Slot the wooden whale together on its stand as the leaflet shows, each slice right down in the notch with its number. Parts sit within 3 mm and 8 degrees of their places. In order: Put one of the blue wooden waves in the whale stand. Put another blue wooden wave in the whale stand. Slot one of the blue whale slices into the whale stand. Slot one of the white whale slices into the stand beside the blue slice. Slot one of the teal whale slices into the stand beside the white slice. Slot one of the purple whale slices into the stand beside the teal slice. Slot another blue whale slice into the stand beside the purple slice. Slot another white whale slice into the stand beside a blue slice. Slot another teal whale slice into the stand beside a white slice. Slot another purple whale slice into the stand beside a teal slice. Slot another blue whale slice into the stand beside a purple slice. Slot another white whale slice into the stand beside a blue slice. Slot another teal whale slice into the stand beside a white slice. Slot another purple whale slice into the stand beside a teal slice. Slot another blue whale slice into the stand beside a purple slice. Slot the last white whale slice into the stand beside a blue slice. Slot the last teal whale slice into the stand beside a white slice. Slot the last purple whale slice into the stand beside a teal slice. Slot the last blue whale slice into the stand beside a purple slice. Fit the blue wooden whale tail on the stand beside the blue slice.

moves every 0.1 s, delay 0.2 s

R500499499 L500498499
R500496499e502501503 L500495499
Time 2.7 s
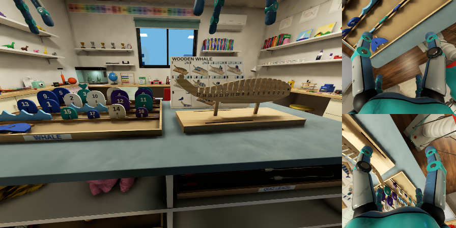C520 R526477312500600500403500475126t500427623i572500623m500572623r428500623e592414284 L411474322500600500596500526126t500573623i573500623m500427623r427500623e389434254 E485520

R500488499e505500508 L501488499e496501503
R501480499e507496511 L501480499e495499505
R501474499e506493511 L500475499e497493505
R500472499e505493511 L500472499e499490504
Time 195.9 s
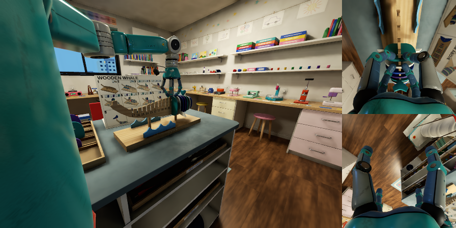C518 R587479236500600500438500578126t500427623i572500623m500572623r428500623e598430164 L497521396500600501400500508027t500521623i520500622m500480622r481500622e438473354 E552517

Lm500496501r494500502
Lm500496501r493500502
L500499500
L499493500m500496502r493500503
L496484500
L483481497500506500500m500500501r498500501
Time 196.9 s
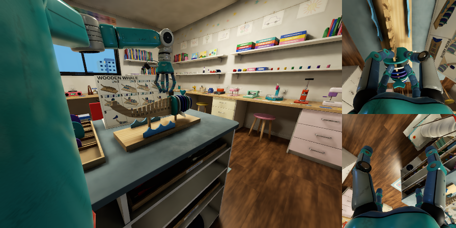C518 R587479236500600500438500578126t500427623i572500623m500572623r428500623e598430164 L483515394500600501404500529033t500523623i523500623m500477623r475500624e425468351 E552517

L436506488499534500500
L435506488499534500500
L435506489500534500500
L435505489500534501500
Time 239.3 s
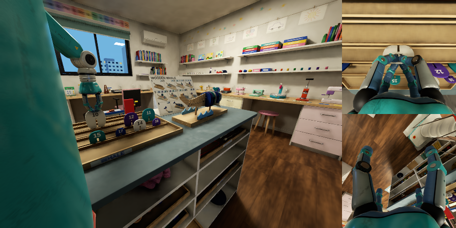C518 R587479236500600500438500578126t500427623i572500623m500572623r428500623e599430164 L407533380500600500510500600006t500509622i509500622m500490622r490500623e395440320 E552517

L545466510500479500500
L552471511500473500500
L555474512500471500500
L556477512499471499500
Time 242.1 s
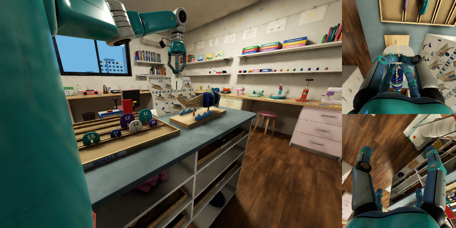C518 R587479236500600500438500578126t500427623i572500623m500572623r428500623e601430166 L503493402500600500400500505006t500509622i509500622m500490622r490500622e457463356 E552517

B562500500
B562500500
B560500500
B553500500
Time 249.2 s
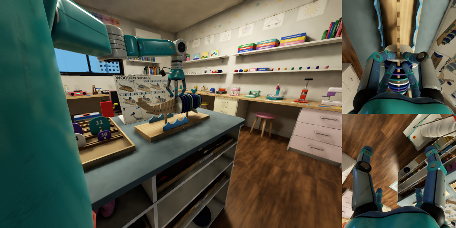C518 R587479236500600500438500578126t500427623i572500623m500572623r428500623e599430164 L503522401499600502400499505025t500519623i519500623m500481623r481500623e447475355 E552517

L462488484500519500500m500502499r501500500
L448495479500526500500
L442500476499531501500
L442503476499533501500
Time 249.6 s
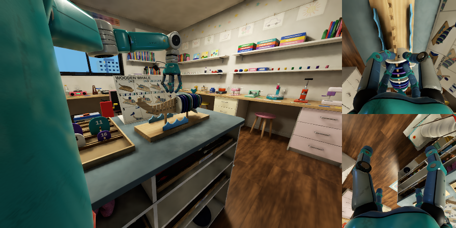C518 R587479236500600500438500578126t500427623i572500623m500572623r428500623e598430164 L492516397499600502403499523026t500519623i519500623m500479623r480500623e430470353 E552517

L442506476499533500500
L442507476499533500500
L442507475499534500500
L443507476499533500500
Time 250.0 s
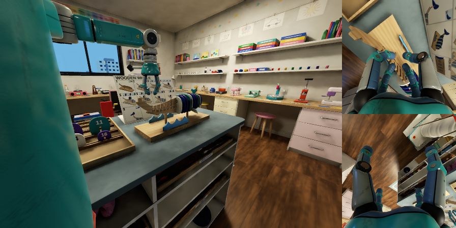C518 R587479236500600500438500578126t500427623i572500623m500572623r428500623e598430164 L467518386499600502425498566025t500519623i519500623m500480623r480500623e407458340 E552517

L442508477499533501500e477463459
L442508477499534500500e481470461
L443508477499534500500e483476462
L448508479500530500500
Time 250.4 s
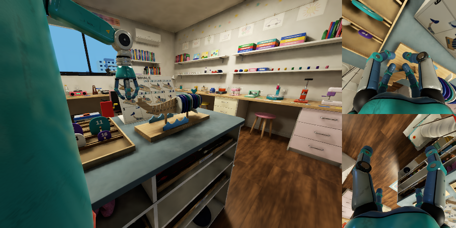C518 R587479236500600500438500578126t500427623i572500623m500572623r428500623e598430164 L442522376499600501466499594025t500519623i519500623m500480623r480500623e396442323 E552517

L455509481500526500500
L468511487500517500500
L482512493499508500500
L492508497
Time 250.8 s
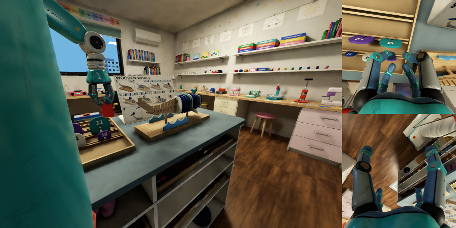C518 R587479236500600500438500578126t500427623i572500623m500572623r428500623e599430164 L421526367500600501506499600025t500519623i519500623m500480623r480500623e392436311 E552517

L498503499500501501500
hold
hold
hold
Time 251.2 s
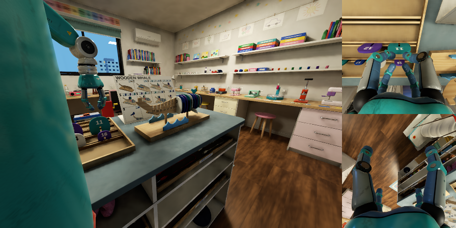C518 R587479236500600500438500578126t500427623i572500623m500572623r428500623e599430164 L418529366500600500511500599025t500519623i519500623m500480623r480500623e392436311 E552517

hold
hold
L500499501
hold
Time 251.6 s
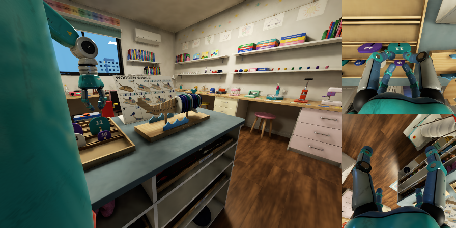C518 R587479236500600500438500578126t500427623i572500623m500572623r428500623e599430164 L418529366500600500511500599025t500519623i519500623m500480623r480500623e392436311 E552517

hold
hold
hold
hold
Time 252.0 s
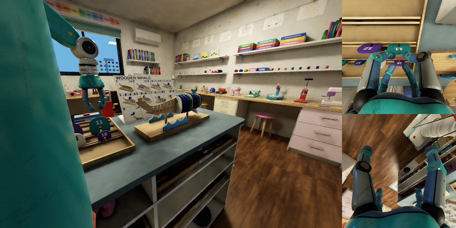C518 R587479236500600500438500578126t500427623i572500623m500572623r428500623e599430164 L418529366499600500511500599025t500519623i519500623m500480623r480500623e392436312 E552517

hold
L500506498
L501514498
L501519498500499499500
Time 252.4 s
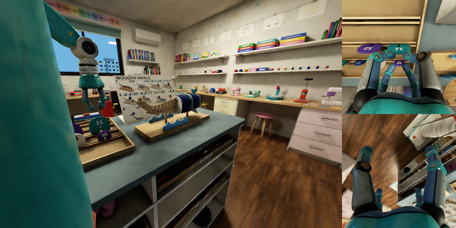C518 R587479236500600500438500578126t500427623i572500623m500572623r428500623e599430164 L418529366500600500511500599025t500519623i519500623m500480623r480500623e392436312 E552517

L501520499t500497500i497500500m500503500r503500500
L500516499t500496498i494500497m500507497r507500497
L500511499t500498500i498500500m500502500r502500500
L499505499t500496498i494500497m500507497r507500497
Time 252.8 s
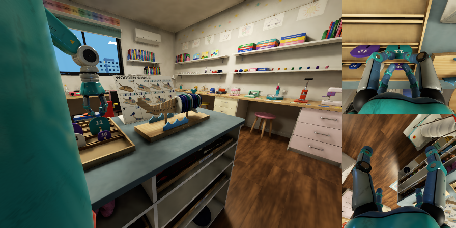C518 R587479236500600500438500578126t500427623i572500623m500572623r428500623e599430164 L419538365500600500510500600023t500518623i518500623m500482623r482500623e393439316 E552517

Lt500500501i501500501m500499501r499500501
L500499500t500497499i495500498m500505498r505500498
Lt500500502i501500502m500499502r500500502
Lt500497501i499500502m500502502r502500502
